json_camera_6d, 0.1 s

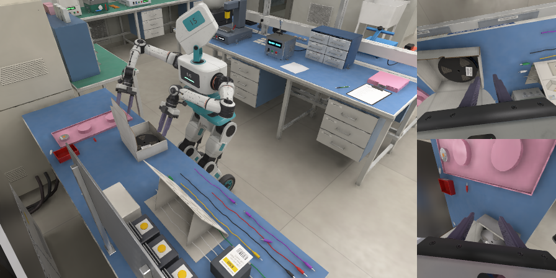R -565 -186 1798, -17 98 4, 68 9 73, 72. L -271 -40 1577, -36 88 31, 65 47 -59, 38. Base. Camera 1909, 0 -78 -62
{"right": {"position": [-0.565, -0.186, 1.798], "rotation": [-0.712, -0.152, 0.685, 0.680, 0.094, 0.727], "gripper": 0.072}, "left": {"position": [-0.271, -0.040, 1.577], "rotation": [0.671, 0.008, 0.741, 0.650, 0.474, -0.594], "gripper": 0.038}, "base": [0.000, 0.000, 0.000]}

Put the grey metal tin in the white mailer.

{"right": {"position": [-0.605, -0.181, 1.806], "rotation": [-0.542, -0.134, 0.829, 0.804, 0.203, 0.559], "gripper": 0.072}, "left": {"position": [-0.271, -0.040, 1.577], "rotation": [0.671, 0.008, 0.741, 0.650, 0.473, -0.594], "gripper": 0.039}, "base": [0.000, 0.000, 0.000]}
